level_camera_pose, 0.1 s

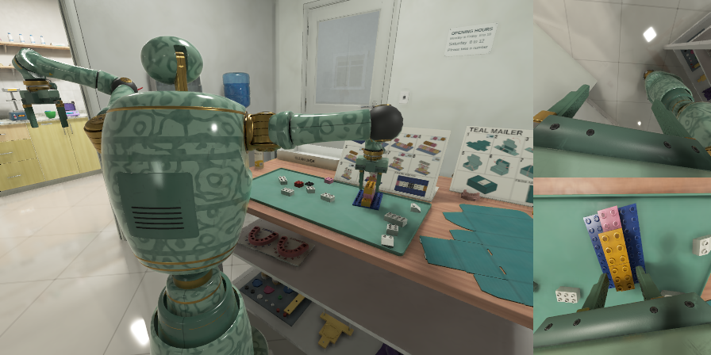R 393 384 910, 1 100 0, 88 -1 -48, 48. L -814 118 949, 0 100 0, 100 0 -7, 110. Base. Camera 453, -1 34 94, 100 2 0
R598596478501600500588499452048 L297530487500600500600500493110 B500500500

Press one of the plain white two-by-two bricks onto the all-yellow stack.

R598594478
